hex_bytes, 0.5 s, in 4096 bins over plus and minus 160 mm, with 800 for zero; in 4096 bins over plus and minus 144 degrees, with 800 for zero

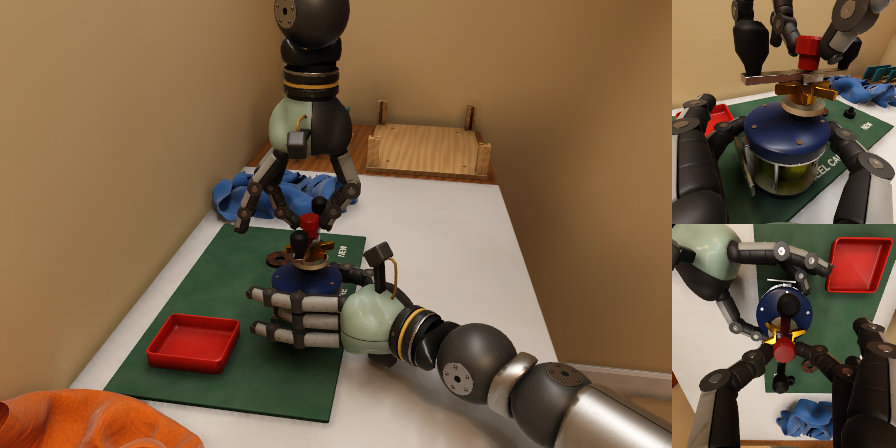R -23 292 612, 0 100 -1, -100 0 4, 19, tips 0 -19 144, 23 78 145, 0 18 146, -23 78 145. L -23 377 590, -73 8 68, 68 0 73, 80, tips 0 53 145, 23 -77 145, 0 -45 146, -23 -77 145. Base. Camera 447, 1 44 90, 100 -3 0

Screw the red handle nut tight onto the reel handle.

7F97FE8017FE804944D288006E08748008008008009C18E08008008008008008008008008007BF800800800800800800800800800800800800800800800
